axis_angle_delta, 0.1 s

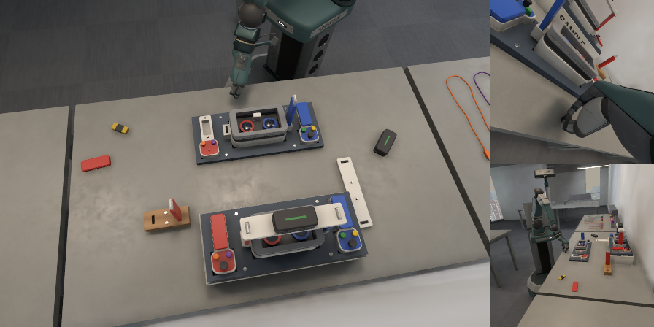R 429 196 21, 11 -10 -99, 79 62 3, 5, tips 15 33 124, 15 62 125, 7 43 72. Base. Camera 806 658 826, -27 -28 -92, -77 64 3

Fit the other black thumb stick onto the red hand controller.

position: -0.6 0.8 1.3; rotation: -0.01 0.00 1.00 1.5; gripper: 0.0; thumb: 0.1 1.0 -0.2; index: 0.1 -1.0 -0.3; middle: 0.0 0.0 -0.3
base: 0.0 0.0 0.0
